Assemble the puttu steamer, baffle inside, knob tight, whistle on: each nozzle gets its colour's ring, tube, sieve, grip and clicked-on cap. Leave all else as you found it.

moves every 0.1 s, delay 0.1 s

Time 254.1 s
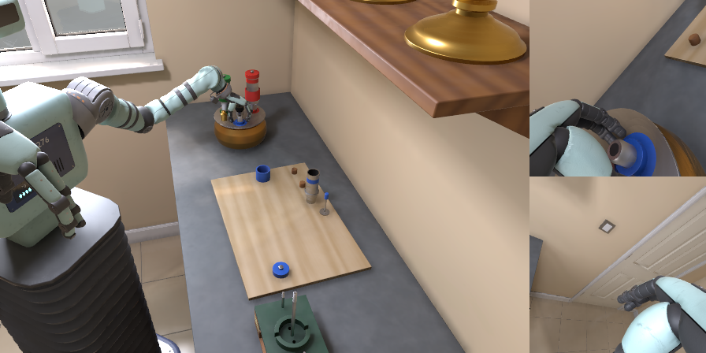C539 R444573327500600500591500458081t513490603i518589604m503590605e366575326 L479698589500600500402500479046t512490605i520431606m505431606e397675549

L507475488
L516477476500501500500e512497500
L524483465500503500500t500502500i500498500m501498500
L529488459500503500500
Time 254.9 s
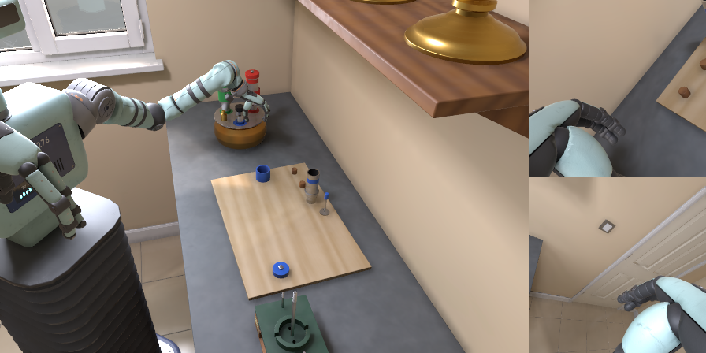C539 R444573327500600500591500458081t513490603i518589604m503590605e366576326 L497685566500600501401500483049t512491605i520430606m506429606e409672548

L530496457500503499500e527500486
L529497457500503499500e527500485
L529497457499503500500e528498483
L529498458499503500500e529497481
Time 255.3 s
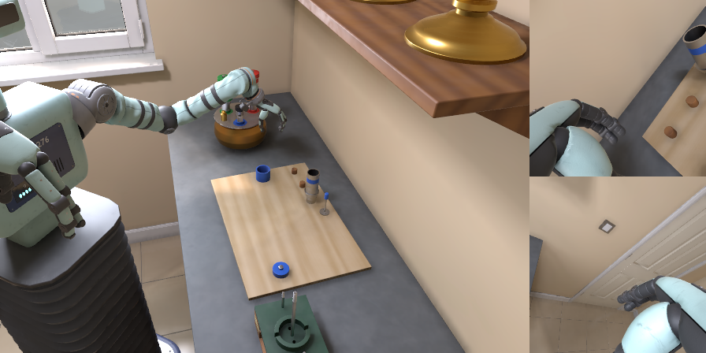C539 R444573327500600500591500458081t513490603i518589604m503590605e366575326 L510684547500600501401500488049t512491605i520430606m506429606e421672542

L530498458500503499500e529497478
L529499458500503499500
L529499458499503499500
L528501459499503499500
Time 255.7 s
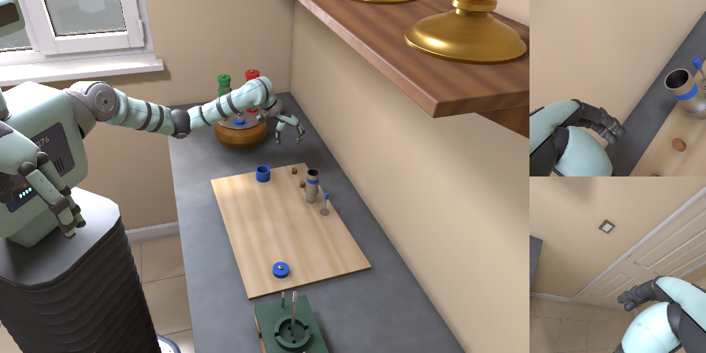C539 R444573327500600500591500458081t513490603i518589604m503590605e366575325 L524684528499600501400499492049t512491605i520430606m506429606e434670532

L527502460500503499500
L524503465500503499500
L520504471
L514504480500501499500
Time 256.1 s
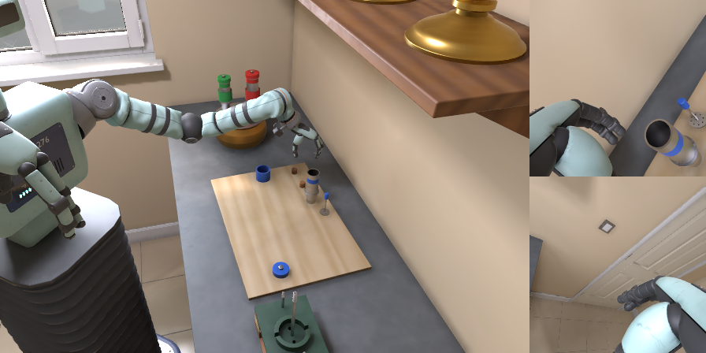C539 R444573327500600500591500458081t513490603i518589604m503590605e365575325 L537686511500600500400500497049t512491605i520430606m506429606e445667521

L508504488
L502503494499501500500
hold
hold
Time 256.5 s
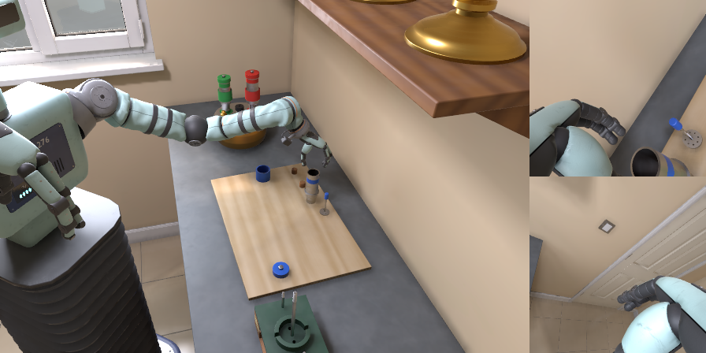C539 R444573327500600500591500458081t513490603i518589604m503590605e365575325 L541688504500600500400500498049t512491605i520430606m506429606e449666516

hold
hold
L499498500
L499501500
L499507500
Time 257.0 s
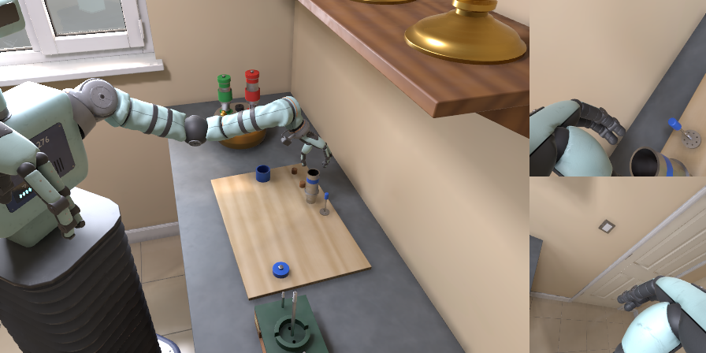C539 R444573327500600500591500458081t513490603i518589604m503590605e365575325 L541689504500600500400500498049t512491605i520430606m506429606e449666516

L498515500
L498522500
L499523500t500495500i500503500m500505500
L499519500
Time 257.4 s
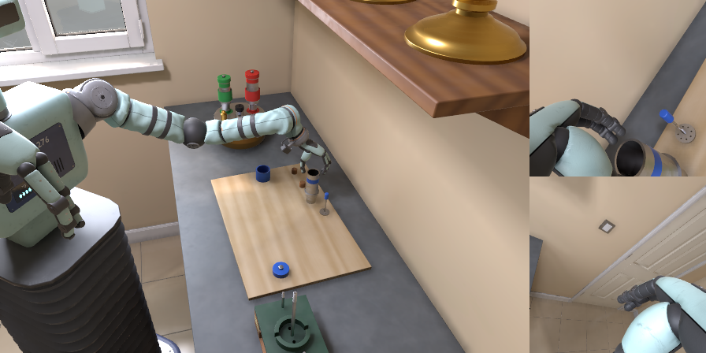C539 R443573327500600500591500458081t513490603i518589604m503590605e365575325 L541697504500600500400500498049t512491605i520430606m506430606e447668516

L498511500i500504500m500506500
Lt500496500i500505500m500506500
Lt500496500i500506500m500506500
L499498500t500496500i500506500m500506500
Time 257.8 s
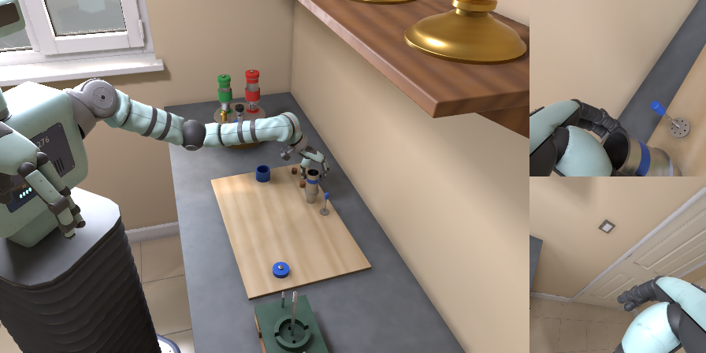C539 R444573327500600500591500458081t513490603i518589604m503590605e365575325 L541701505500600500400500498038t512486605i520435606m506437606e446670516

Lt500500499i500507499m500501499
Lt500498499i500502499m500502499
Lt501491498i499504499m499505498
Lt502483497i499506499m499508498
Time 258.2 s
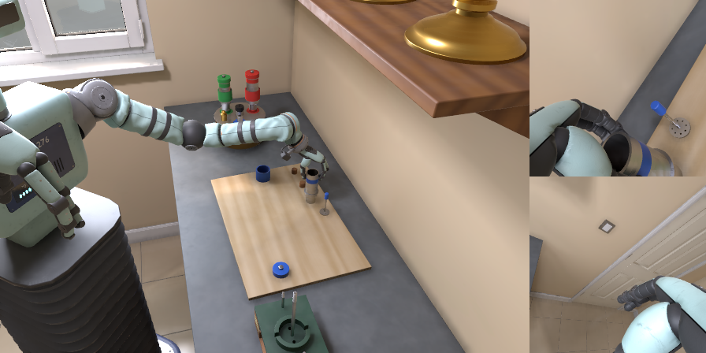C539 R444573327500600500591500458081t513490603i518589604m503590605e365575325 L541702505500600500400500498036t512487604i520439605m506438605e446669516

Lt501485498i499506499m500507498
L498494500
L498488500t501487498
L497481500
